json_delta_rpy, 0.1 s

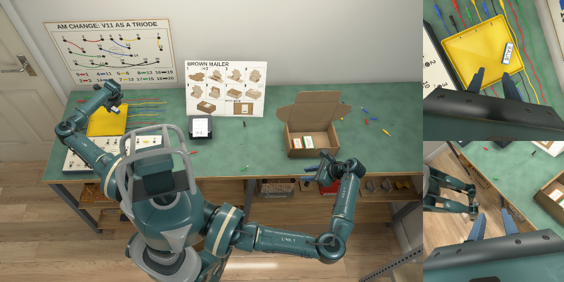R 435 -383 224, -1 67 -74, 100 1 -1, 35. L 418 629 122, 5 37 -93, 99 -11 1, 40. Base. Camera -272 -357 1360, 49 28 -82, 47 -88 -2

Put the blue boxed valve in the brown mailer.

{"left": {"position": {"x": 11.8, "y": 11.5, "z": -15.8}, "rotation": {"roll": 0.0, "pitch": -0.1, "yaw": -0.2}}}
